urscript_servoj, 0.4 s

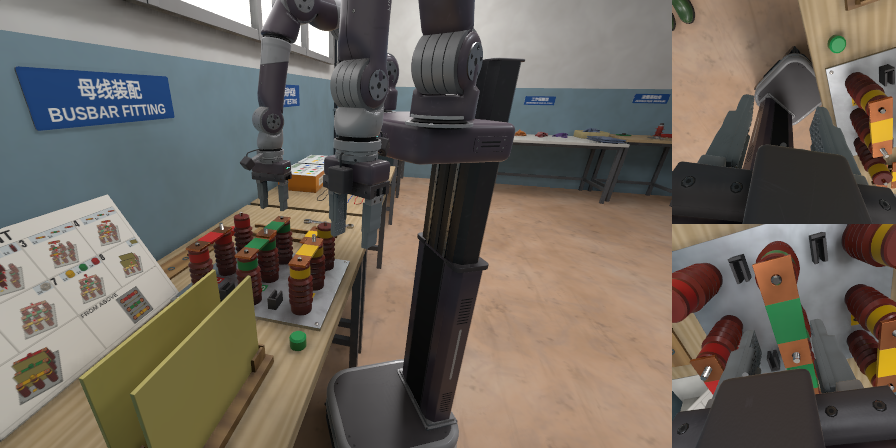R joints -21 39 33 97 0 11 142, 386 -65 1061, 0 0 -100, -86 51 0, 50. L joints 33 18 33 125 -3 3 4, 270 325 1137, 1 1 -100, 56 -83 0, 56. Torso joints 981. Base. Camera 406 775 1351, -21 -90 -39, -97 23 1
servoj([-0.3675, 0.6799, 0.5796, 1.6851, -0.0077, 0.1976, 2.4817]) # right
rq_move(121) # right
servoj([0.5762, 0.3184, 0.5694, 2.1878, -0.0595, 0.0521, 0.0723]) # left
rq_move(103) # left
set_torso([0.981])
set_base([0.000, 0.000, 0.0000])

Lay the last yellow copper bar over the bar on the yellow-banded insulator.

servoj([-0.3687, 0.6801, 0.5793, 1.6847, -0.0096, 0.1978, 2.4851]) # right
servoj([0.5776, 0.3197, 0.5689, 2.1871, -0.0595, 0.0527, 0.0707]) # left
set_base([0.005, 0.037, -0.1463])
